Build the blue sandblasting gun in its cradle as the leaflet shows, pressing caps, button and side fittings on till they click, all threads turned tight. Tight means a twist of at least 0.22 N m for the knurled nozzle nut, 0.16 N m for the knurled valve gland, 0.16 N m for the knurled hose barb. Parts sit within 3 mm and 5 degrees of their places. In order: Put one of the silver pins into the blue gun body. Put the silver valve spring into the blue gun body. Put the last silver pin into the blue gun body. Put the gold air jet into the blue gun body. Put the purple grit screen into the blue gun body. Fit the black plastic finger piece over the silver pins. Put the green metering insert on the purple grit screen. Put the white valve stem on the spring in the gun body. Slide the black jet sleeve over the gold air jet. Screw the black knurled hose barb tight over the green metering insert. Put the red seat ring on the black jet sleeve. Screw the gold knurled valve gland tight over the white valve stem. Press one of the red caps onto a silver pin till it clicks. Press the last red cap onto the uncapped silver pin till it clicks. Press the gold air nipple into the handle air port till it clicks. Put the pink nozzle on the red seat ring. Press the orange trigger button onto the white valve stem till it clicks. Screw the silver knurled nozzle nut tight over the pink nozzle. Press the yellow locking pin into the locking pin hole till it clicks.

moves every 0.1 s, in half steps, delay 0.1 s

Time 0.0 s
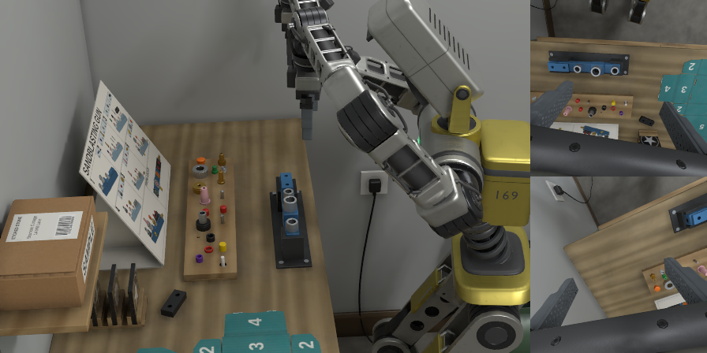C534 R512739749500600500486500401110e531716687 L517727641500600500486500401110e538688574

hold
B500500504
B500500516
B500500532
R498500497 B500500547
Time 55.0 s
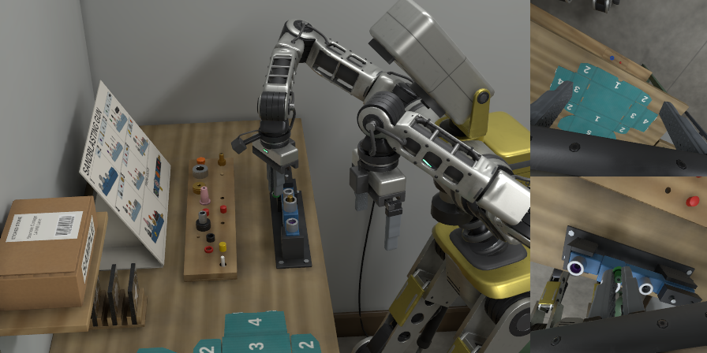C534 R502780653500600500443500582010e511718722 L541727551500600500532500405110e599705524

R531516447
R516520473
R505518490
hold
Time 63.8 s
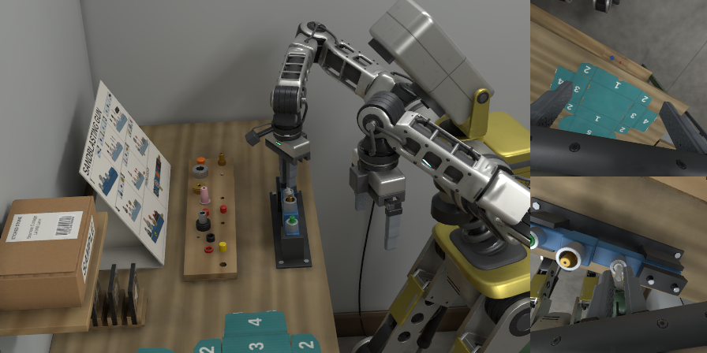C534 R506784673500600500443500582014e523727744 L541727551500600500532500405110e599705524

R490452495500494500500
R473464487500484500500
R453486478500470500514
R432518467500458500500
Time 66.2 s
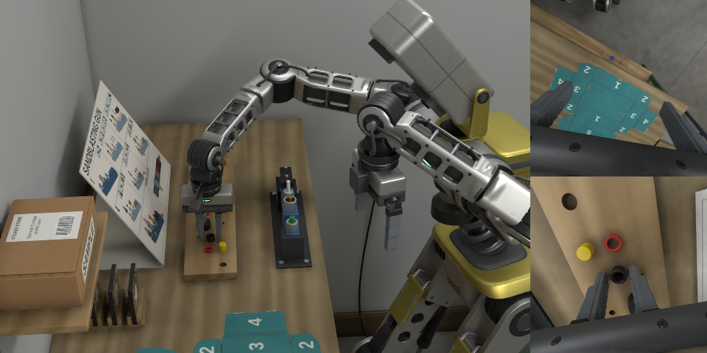C534 R461806652500600500400500499028e501737710 L541727551500600500532500405110e599705524

hold
hold
hold
hold
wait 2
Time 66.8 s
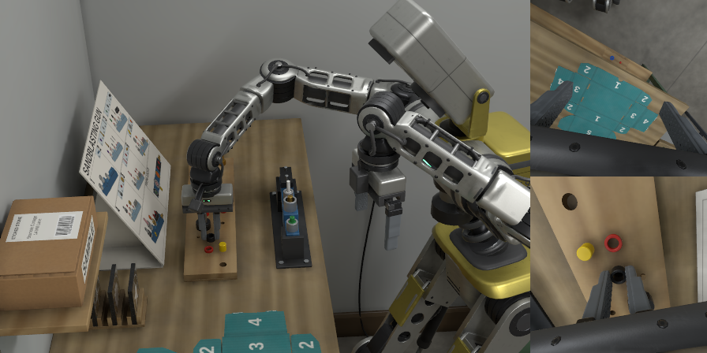C534 R461806652500600500400500499019e501737710 L541727551500600500532500405110e599705524

R500498500500500500495
R500488500
R500476500
R504456500500496500500e504476502
R513442501502492499500e509464506
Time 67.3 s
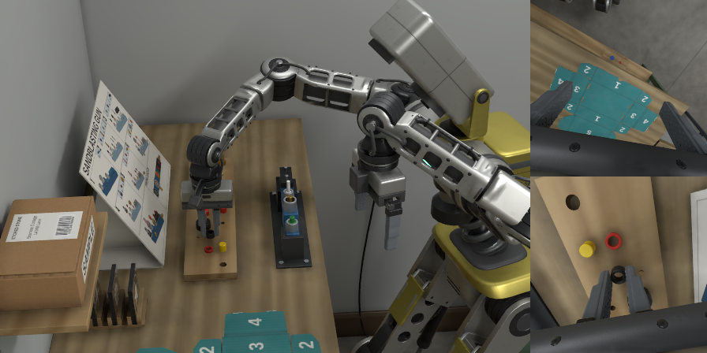C534 R461801652500600500400500498019e502734710 L541727551500600500532500405110e599705524

R534434505500480500500e514464522
R558436508500464500500
R590444511500444500500
R614454515502430499500
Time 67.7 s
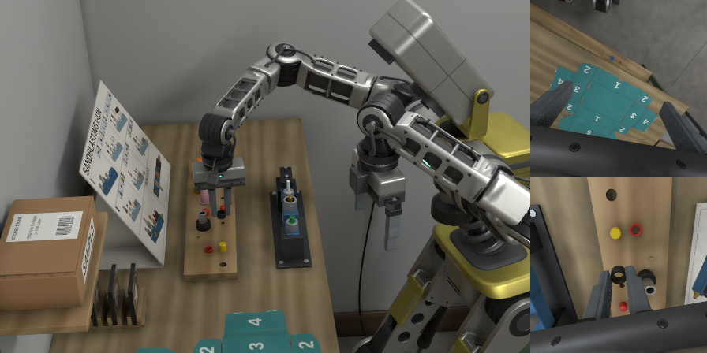C534 R473788653500600500404499473019e506727717 L541727551500600500532500405110e599705524

R622462517502426499500
R618464515501428497500
R606470513501436497500e523488535
R589476512501446497500e518488524
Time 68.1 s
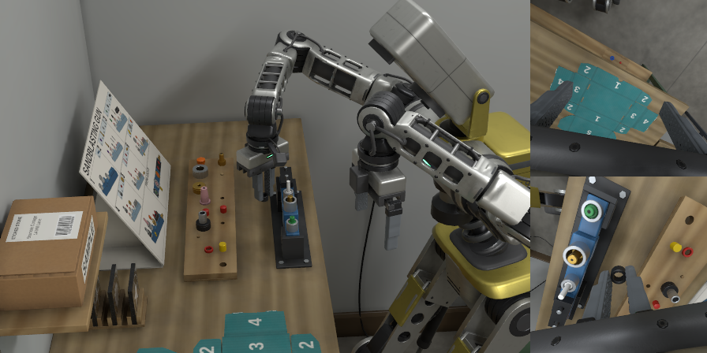C534 R497780657500600500430500429019e511725727 L541727551500600500532500405110e599705524

R562484508501462497500e511492514
R535490504500478500500
R514496500500490500500
hold
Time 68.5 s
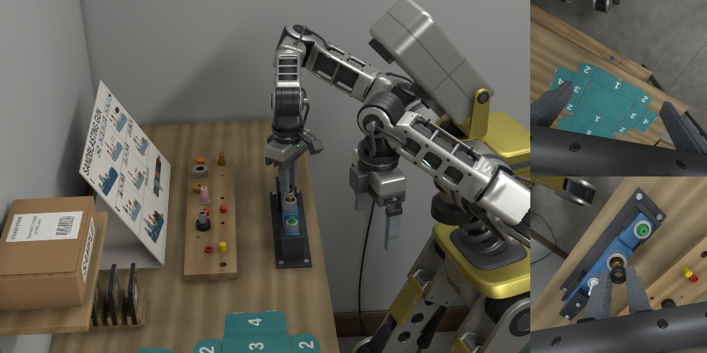C534 R506778658500600500445500417019e513724730 L541727551500600500532500405110e599705524

hold
R500500500
hold
R500506500
R502512499
R503516501
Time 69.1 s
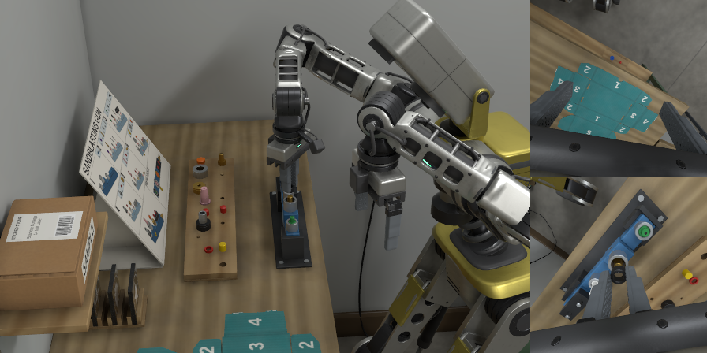C534 R507778658500600500445500416019e513724729 L541727551500600500532500405110e599705524

R500514500
R500512500
R500510500
R500506500
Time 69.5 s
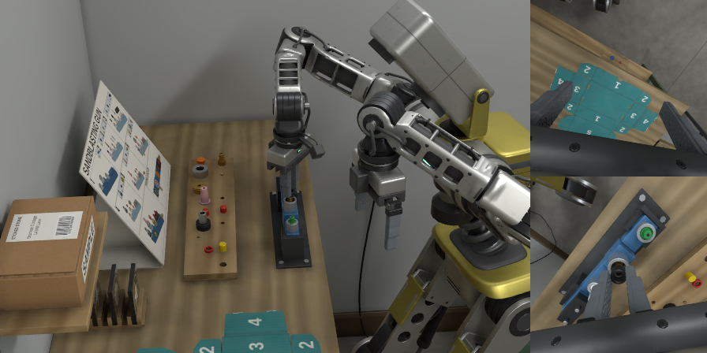C534 R507781658500600500445500417019e513725730 L541727551500600500532500405110e599705524

hold
hold
R500512500
R500520500
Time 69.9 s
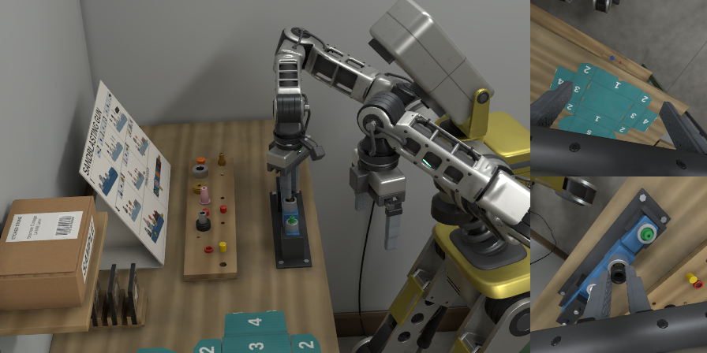C534 R507782658500600500445500417019e512726729 L541727551500600500532500405110e599705524

R500518500
R500510500500500500510
R500504500500500500507
hold
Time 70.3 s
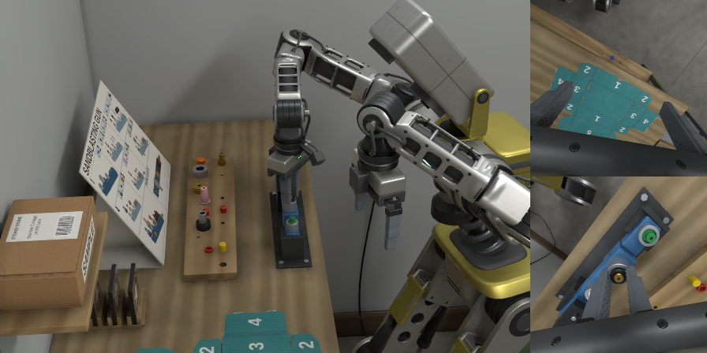C534 R507785658500600500445500416027e512727729 L541727551500600500532500405110e599705524

hold
R500498500
R500488500
R498478501
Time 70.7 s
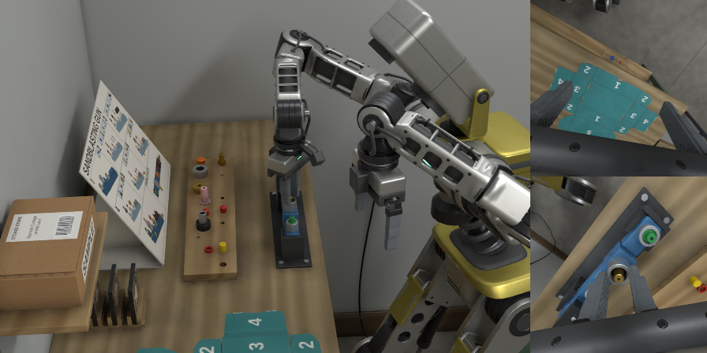C534 R507784658500600500445500416026e512727729 L541727551500600500532500405110e599705524

R491470501500496500500
R481466503500490500517
R460474504500478500500
R436488507500466500500e498500497
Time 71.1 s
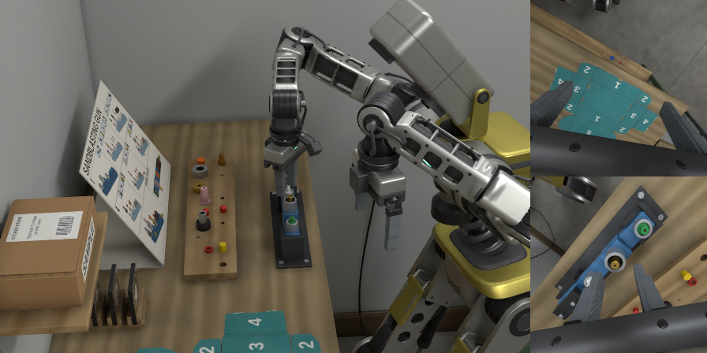C534 R504778658500600500449500414043e513725730 L541727551500600500532500405110e599705524

R417510510500458500500
R403526512500452500500
R394536513500446500500
R388540514501442502500
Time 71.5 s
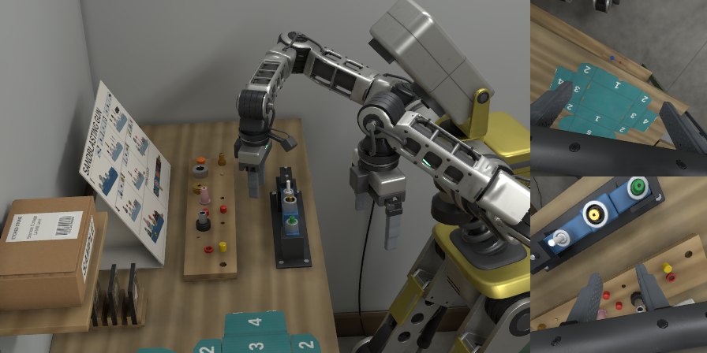C534 R483782661501600500484500401043e510729727 L541727551500600500532500405110e599705524

R391542515501442502500
R397540513498444501500e479520466
R414536510498454501500e481516467
R436532507499468503500e485514472
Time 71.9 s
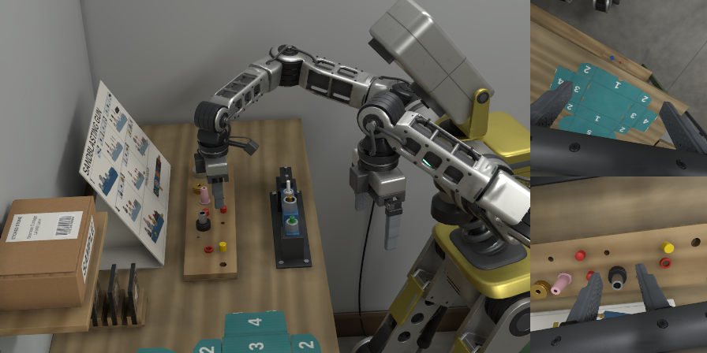C534 R461790663501600500523500403043e505734720 L541727551500600500532500405110e600705524

R463526505501480502500
R481518503501490502500
R493510500
hold
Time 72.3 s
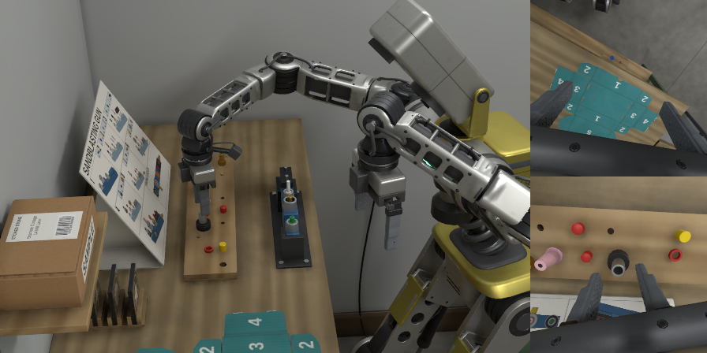C534 R456794664500600500532500405043e504736717 L541727551500600500532500405110e600705524

hold
hold
R500514500
R500528500
R501538502
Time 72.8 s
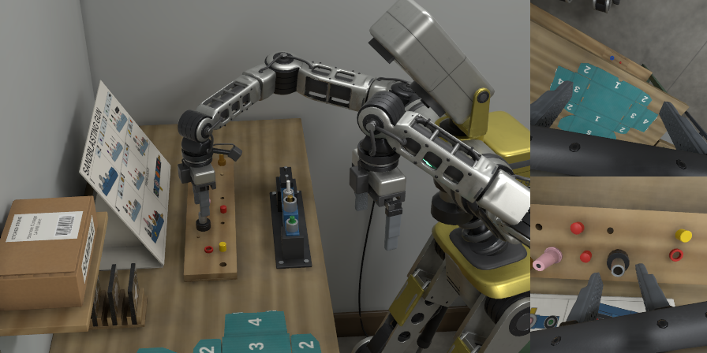C534 R456797664500600500532500405043e504737717 L541727551500600500532500405110e600705524

R500536500
R500536500
R500534500
R500526500
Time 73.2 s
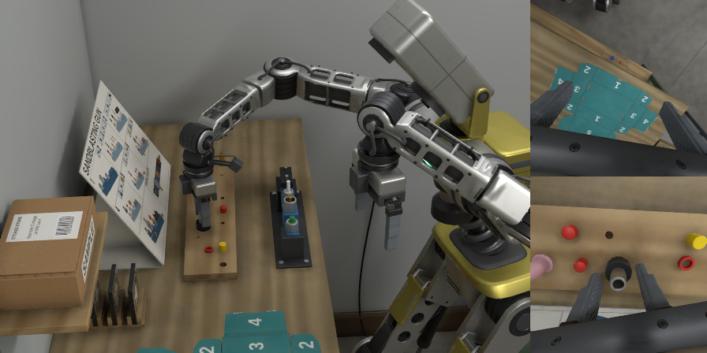C534 R456804664500600500532500405043e504740717 L541727551500600500532500405110e600705524

R500514500
hold
R500502500500498500479
hold
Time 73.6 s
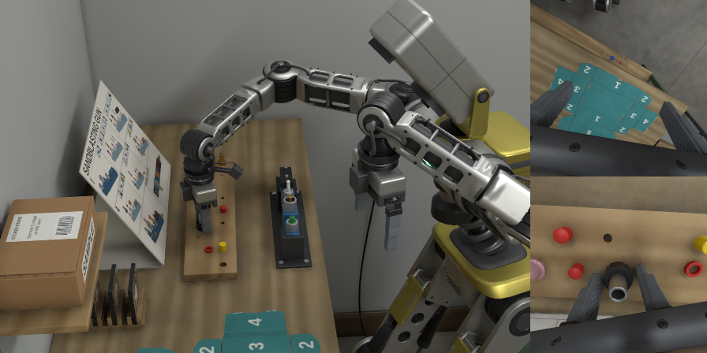C534 R456807664500600500532500405043e503741717 L541727551500600500532500405110e600705524

R500500500500500500500
hold
R500498500
R500490500
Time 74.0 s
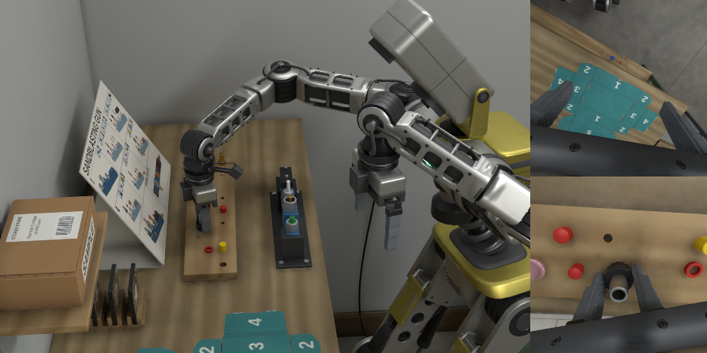C534 R456807664500600500532500405033e503741717 L541727551500600500532500405110e600705524

R504480500500498500500
R517468494500490500500
R534456486500480500500
R554450477500468500500
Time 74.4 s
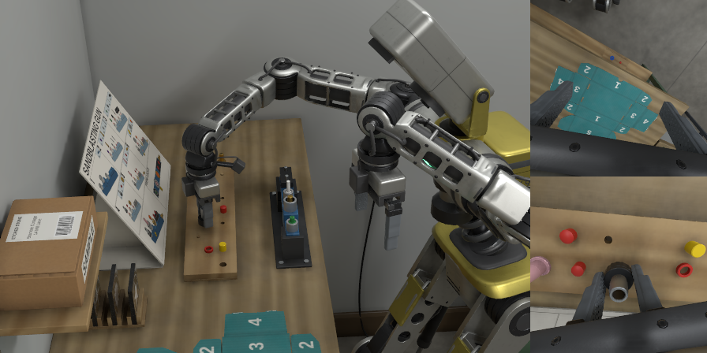C534 R460801663500600500539500408033e504738719 L541727551500600500532500405110e600705524

R572452468500456500500
R591456461500446500500e509472511
R602456456499440498500
R606458458501438497500
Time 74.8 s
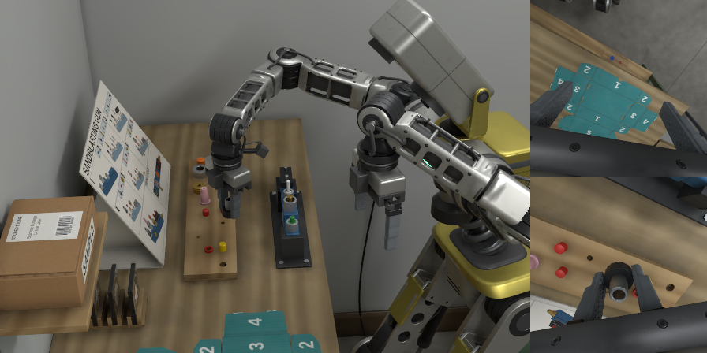C534 R478791655499600500570501429033e506733722 L541727551500600500532500405110e599705524

R602462459501440497500
R596466460502442499500
R590468462500446500500
R577478468499456498500
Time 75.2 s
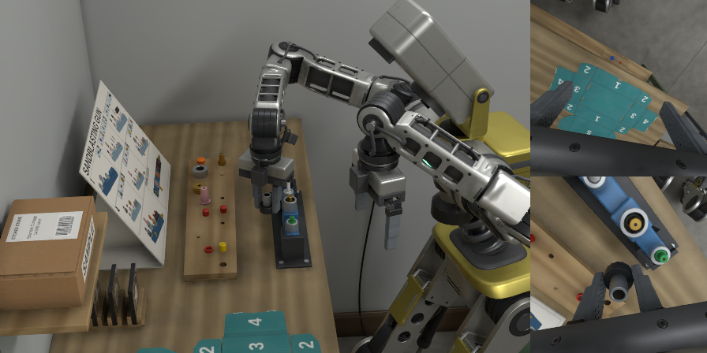C534 R499783647499600500593501464033e506729718 L541727551500600500532500405110e599705524

R559488474499466498500e496486479
R535498485499478498500e498490485
R516504492500490500500
hold
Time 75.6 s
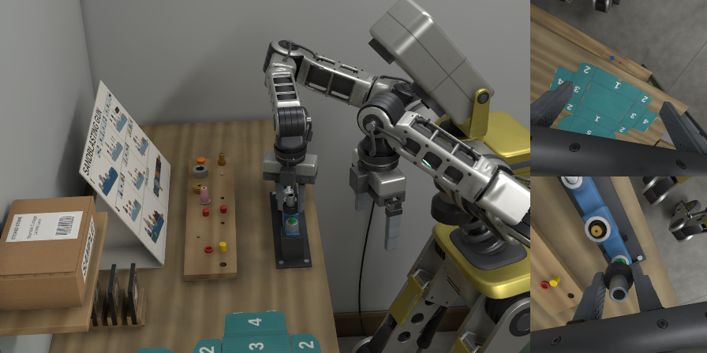C534 R507782643500600500598500481033e505727715 L541727551500600500532500405110e599705524

R502504499
hold
R500500500
R498500501
R499508503
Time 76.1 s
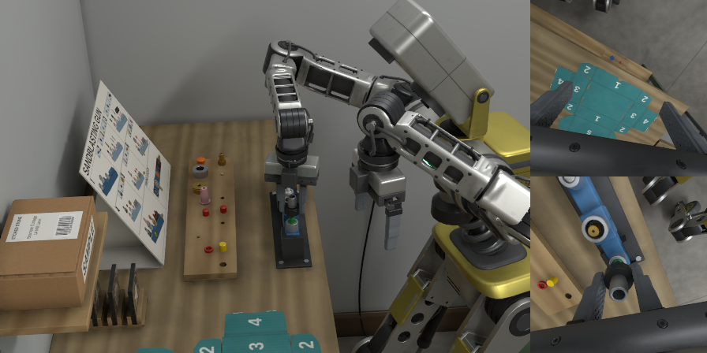C534 R507783643499600500598501481033e505727715 L541727551500600500532500405110e599705524

R501516502
R501520502
R500518500
R500518500
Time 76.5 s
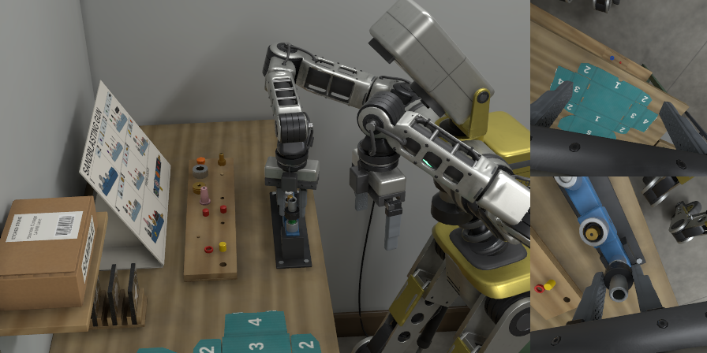C534 R507786643499600500598500481033e505729716 L541727551500600500532500405110e599705524

R500520500
R500520500
R500516500
R500510500
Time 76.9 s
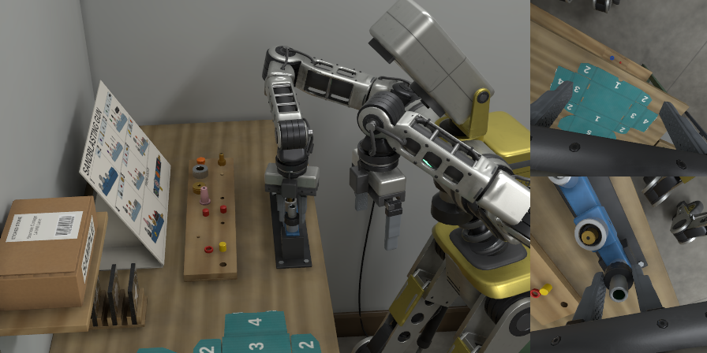C534 R507790643499600500598501481033e504731715 L541727551500600500532500405110e599705524

hold
hold
hold
R500498500500500500500
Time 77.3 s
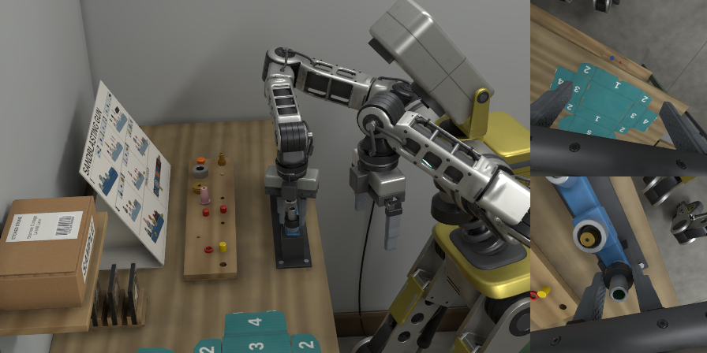C534 R508791643500600500598500481033e504731715 L541727551500600500532500405110e600705524

hold
R500500500
R500502500
R500504500500534500500
R500504500500582500500e502492499
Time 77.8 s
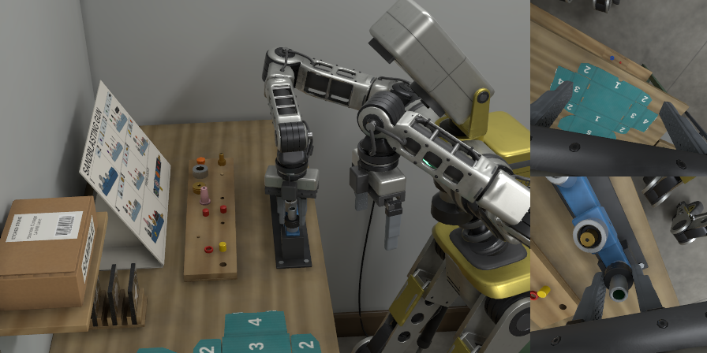C534 R508791643500600500598500479033e504732715 L541727551500600500532500405110e599705524

R500504500500612500500
R500504500500620500500
R498504501500622500500e503488501
R498504501500622500500
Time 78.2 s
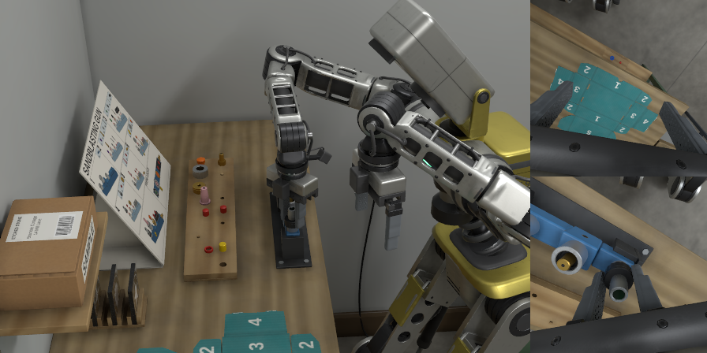C534 R508791643500600500554500416033e504729715 L541727551500600500532500405110e599705524

R498504501500622500500
R498504501500622500500e503488501
R498504501500622500500
R498504501500624500500
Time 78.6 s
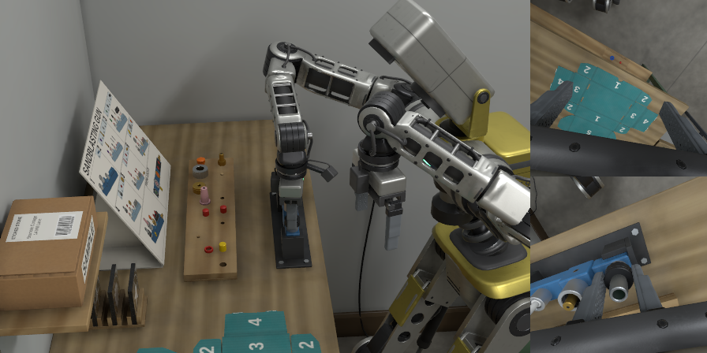C534 R508791643500600500481500402033e505727715 L541727551500600500532500405110e599705524

R499504503500624500500e504486500
R499504503500622500500
R499504503500622500500
R499502503500622500500e504484500
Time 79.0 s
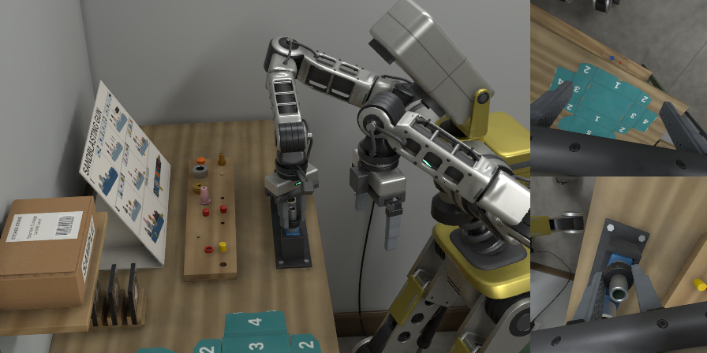C534 R508791643500600500407500463033e506724714 L541727551500600500532500405110e599705524

R499502503500622500500
R501502502500622500500
R501502502500622500500e505482497 L500500500
R501502502500620500500
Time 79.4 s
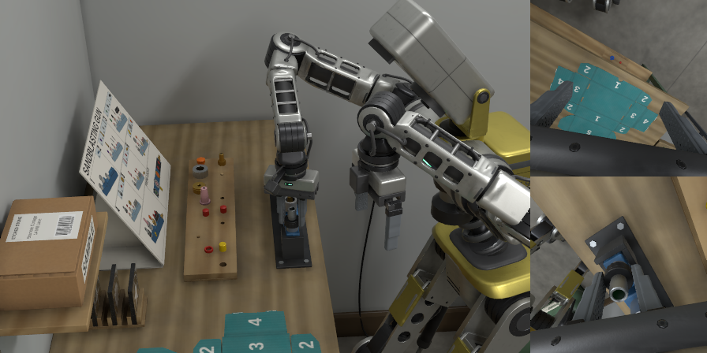C534 R507791643500600500412500548033e507721714 L541727551500600500532500405110e599705524

R501502502500620500500
R503502501500620500500e506482494
R503502501500620500500
R503502501500622500500
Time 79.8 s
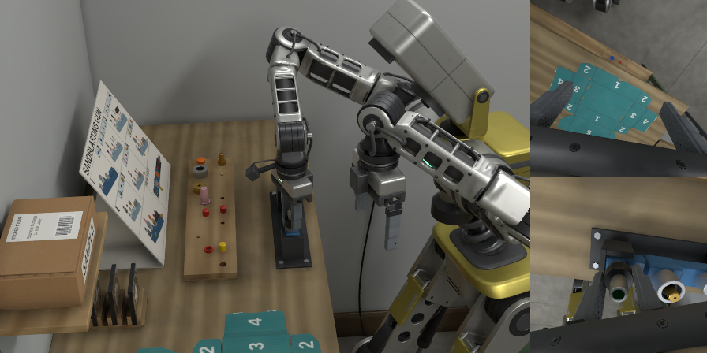C534 R507791643500600500481500598033e508717713 L541727551500600500532500405110e600705524

R500502500500622500500e509478492
R500502500499620498500
R502502499500620500500
R502502499500620500500e509474487
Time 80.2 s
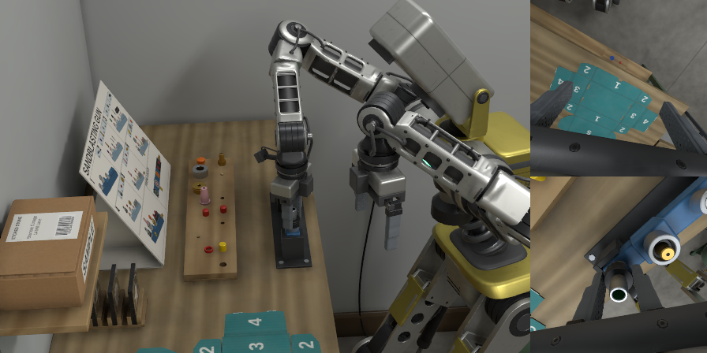C534 R507791643500600500564500577033e510713712 L541727551500600500532500405110e599705524

R502502499500586500500
R500502500500538500500
hold
hold
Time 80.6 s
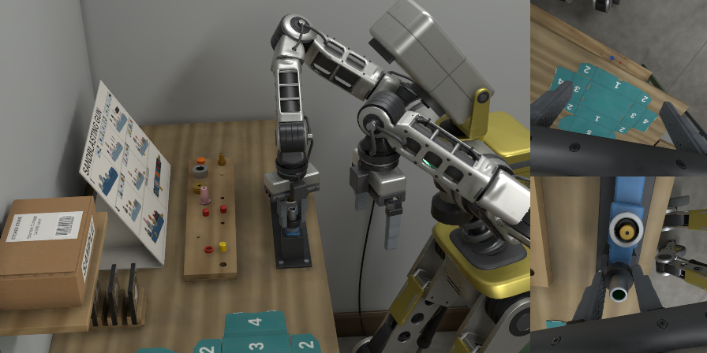C534 R507791644500600500593500538033e511710711 L541727551500600500532500405110e600705524

R502502499500500500510
R502502499500500500506
R499502498
hold
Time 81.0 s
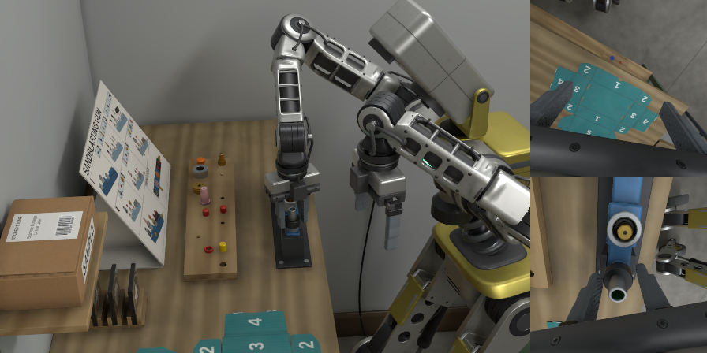C534 R508792643500600500593500537039e511710710 L541727551500600500532500405110e600705524

R500500500500484500500
R500500500500442500500
R500500500500402500500
R498500501500384500500
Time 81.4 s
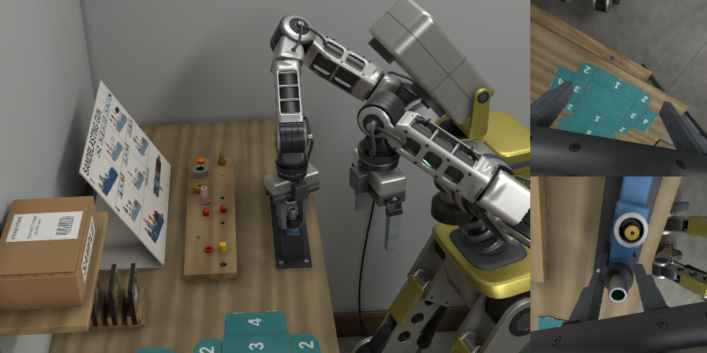C534 R508792643500600500579500561039e509713711 L541727551500600500532500405110e600705524

R500500500500380500500e494518509
R500500500500380500500
R500498500500380500500
R500500500500382500500
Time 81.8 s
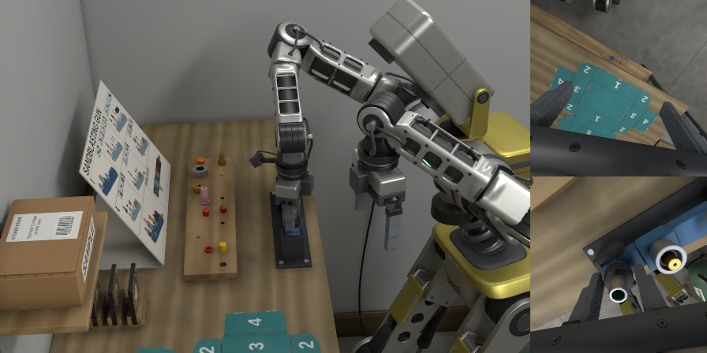C534 R508792643500600500515500599039e508716712 L541727551500600500532500405110e599705524

R500500500500382500500e495514503
R500500500500380500500
R500500500500380500500
R500500500500380500500
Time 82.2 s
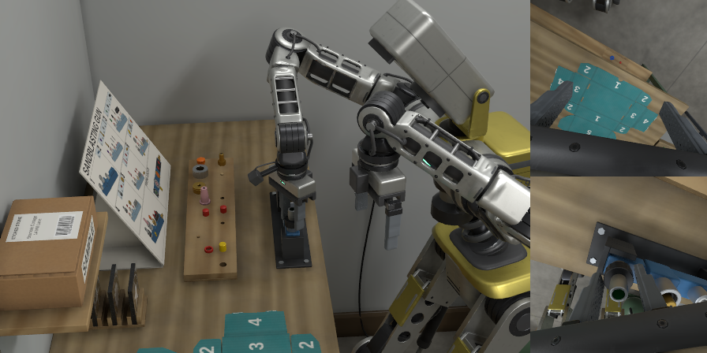C534 R508791643500600500426500568039e507721714 L541727551500600500532500405110e600705524

R500500500500382500500e497512502
R500500500500382500500
R500500500500380500500
R498500501500380500500e498512504
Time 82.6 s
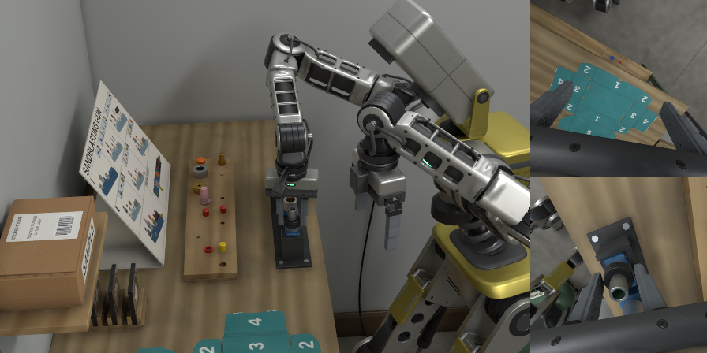C534 R508791643500600500401500488039e506724715 L541727551500600500532500405110e600705524

R498500501500380500500
R500500500500382500500
R500500500500382500500
R500500500500380500500e497510499
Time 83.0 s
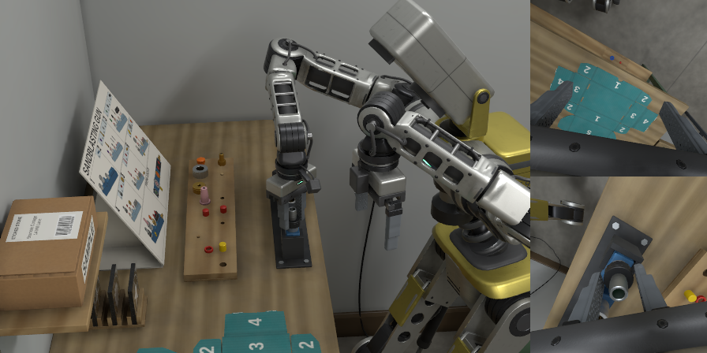C534 R507791643500600500437500422039e505726715 L541727551500600500532500405110e599705524

R500500500500380500500
R500500500500380500500
R500500500502380499500e497508499
R499500498500382500500
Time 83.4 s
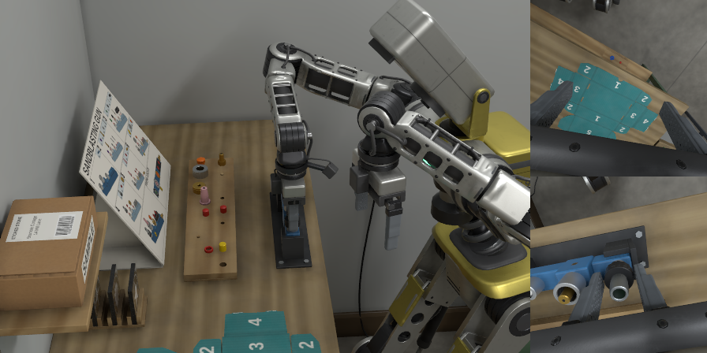C534 R507791644500600500530500404039e504729715 L541727551500600500532500405110e600705524

R502500499500382500500
R500500500500380500500e498508501
R500500500501394502500
R500500500500438500500
